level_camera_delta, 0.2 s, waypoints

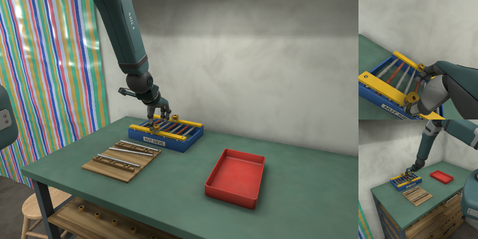R -81 313 781, -7 98 16, 56 -10 83, 56, tips 16 10 124, 24 82 125, 6 80 125. Base. Camera 393, 0 36 93, 100 0 0

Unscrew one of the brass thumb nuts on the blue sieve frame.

R499502496507513510488t500507500i500495500m500496500 B500500500
